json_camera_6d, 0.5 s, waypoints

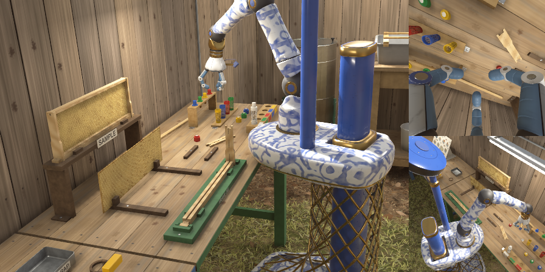R 46 -213 2071, -4 92 39, -45 34 -83, 49, tips 0 -34 135, 27 16 133, -27 16 133. Base. Camera 726, -6 -94 -35
{"arm": {"position": [0.046, -0.213, 2.071], "rotation": [0.892, 0.208, -0.401, -0.450, 0.337, -0.827], "gripper": 0.049, "thumb": [0.000, -0.034, 0.135], "index": [0.027, 0.016, 0.133], "middle": [-0.027, 0.016, 0.133]}, "base": [0.000, 0.000, 0.000]}

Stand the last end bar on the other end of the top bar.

{"arm": {"position": [0.041, -0.162, 2.052], "rotation": [0.489, 0.470, -0.735, -0.864, 0.146, -0.481], "gripper": 0.047, "thumb": [0.000, -0.031, 0.133], "index": [0.028, 0.016, 0.132], "middle": [-0.028, 0.015, 0.133]}, "base": [0.000, 0.000, 0.000]}
